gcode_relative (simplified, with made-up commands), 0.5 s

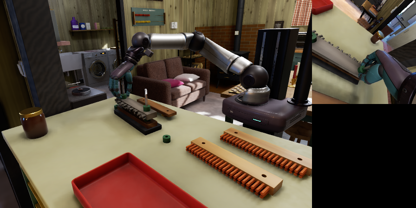R 570 -282 1042, 0 0 -100, 100 0 0, 22, tips 15 27 124, 21 64 126, 4 63 125, -12 63 121, -28 64 109. Base. Camera 916 449 1294, -54 -77 -35, -81 59 -4

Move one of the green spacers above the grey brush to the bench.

G91 G1 X-1.1 Y1.0 Z2.3 A0.0 B0.0 C0.0 S2.1
M100 (thumb) 1.0 10.1 -1.3
M100 (index) 0.0 -6.9 -1.9
M100 (middle) 0.0 -4.5 -1.0
M100 (ring) 0.0 -7.4 0.1
M100 (little) -0.2 -6.9 0.0
